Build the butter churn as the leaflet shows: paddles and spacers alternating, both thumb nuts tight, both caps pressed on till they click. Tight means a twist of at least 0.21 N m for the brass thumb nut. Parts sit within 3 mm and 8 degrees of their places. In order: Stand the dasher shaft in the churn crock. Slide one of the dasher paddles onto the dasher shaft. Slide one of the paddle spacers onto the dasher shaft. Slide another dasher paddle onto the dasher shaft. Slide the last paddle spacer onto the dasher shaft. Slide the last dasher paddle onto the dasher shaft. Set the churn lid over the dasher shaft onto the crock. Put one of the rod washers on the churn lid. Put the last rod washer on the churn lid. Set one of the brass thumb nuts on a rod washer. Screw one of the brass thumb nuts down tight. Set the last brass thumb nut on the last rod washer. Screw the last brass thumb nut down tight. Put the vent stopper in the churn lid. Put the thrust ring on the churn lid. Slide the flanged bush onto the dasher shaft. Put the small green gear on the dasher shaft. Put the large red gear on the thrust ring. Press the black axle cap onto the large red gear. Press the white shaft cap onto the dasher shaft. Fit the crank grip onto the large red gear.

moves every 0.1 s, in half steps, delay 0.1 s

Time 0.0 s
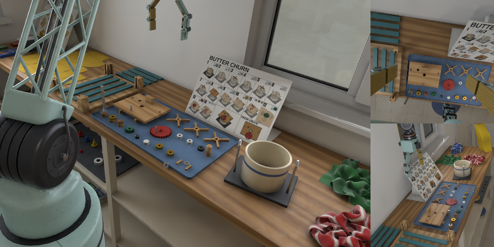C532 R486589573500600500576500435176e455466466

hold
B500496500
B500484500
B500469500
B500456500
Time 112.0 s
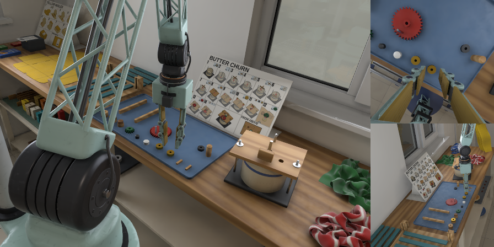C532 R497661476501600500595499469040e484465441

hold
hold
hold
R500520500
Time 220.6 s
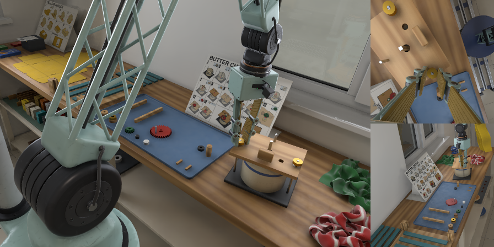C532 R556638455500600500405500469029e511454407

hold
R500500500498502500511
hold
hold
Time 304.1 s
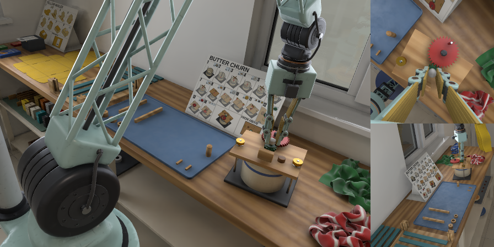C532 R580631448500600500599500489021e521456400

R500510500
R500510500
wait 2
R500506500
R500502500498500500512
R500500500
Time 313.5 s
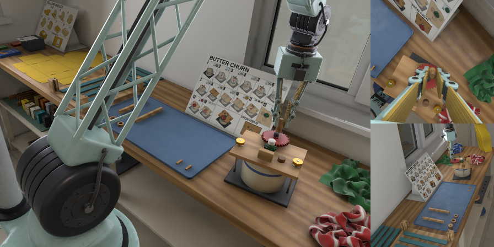C532 R592627469500600500599500490020e526463411

R500506500
hold
hold
R500500500500500500511
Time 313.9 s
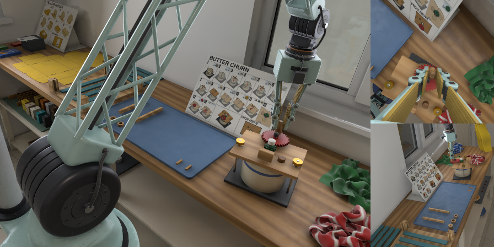C532 R592628469500600500599500490020e527464412

hold
hold
hold
hold
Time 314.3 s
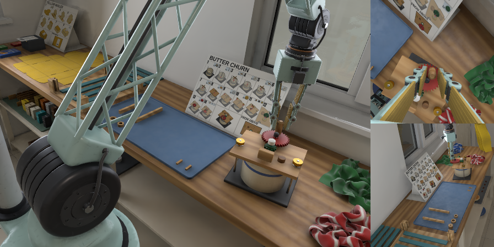C532 R592629469500600500599500490032e527464412

hold
R500478500
R500452500
R500422498
R500408500500500500540
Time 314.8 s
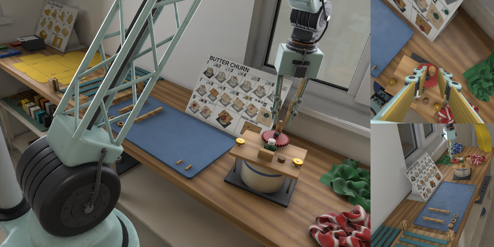C532 R591621469500600500599500490032e525462410

R500400500500500500540
R500402500500500500540
R500416500498500502540
R500432500498500502540
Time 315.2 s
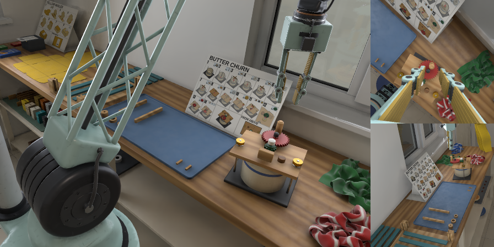C532 R591598469501600501599499490056e515453401

R500454500498500502540
R500470500498500502540
R500486500498500502540
R500496500500500500540
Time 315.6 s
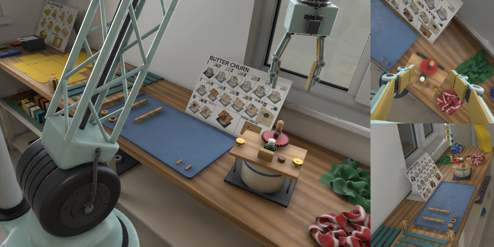C532 R591591469500600500599500490114e513452399

R500500500500500500540
R500500500500500500540
R502502502500500500534
hold
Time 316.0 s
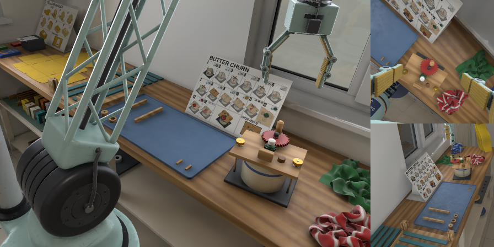C532 R592591469500600500599500490171e513452399

R500500500
hold
hold
hold
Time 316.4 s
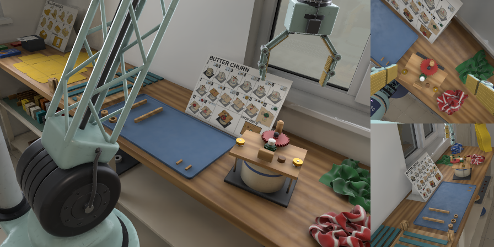C532 R592591469500600500599500490176e513452399

hold
hold
hold
hold
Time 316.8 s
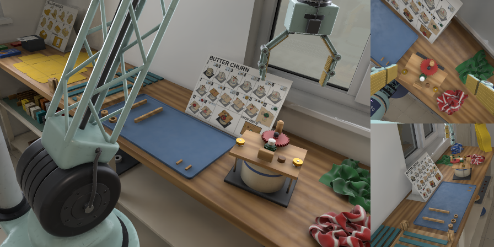C532 R592591469500600500599500490176e513452399

done
